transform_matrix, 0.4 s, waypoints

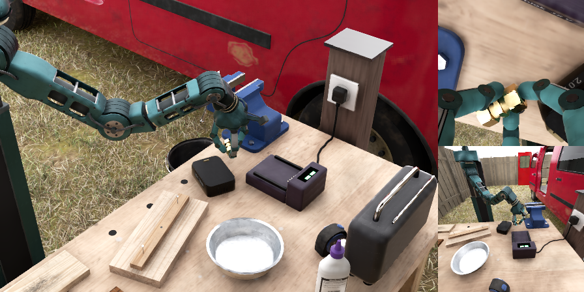R 542 352 981, 0 0 -100, -30 -95 0, 19, tips 0 -17 152, 16 9 152, -16 9 151. Camera 1209 -797 1980, -42 68 -60, 85 53 0
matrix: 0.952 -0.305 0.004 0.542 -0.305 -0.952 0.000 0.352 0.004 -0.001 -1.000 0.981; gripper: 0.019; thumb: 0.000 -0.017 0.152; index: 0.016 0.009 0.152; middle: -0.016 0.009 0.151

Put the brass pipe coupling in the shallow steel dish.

matrix: 0.925 -0.378 0.038 0.569 -0.379 -0.925 0.011 0.314 0.031 -0.024 -0.999 1.057; gripper: 0.004; thumb: 0.000 0.000 0.144; index: -0.002 -0.001 0.141; middle: 0.001 -0.002 0.141
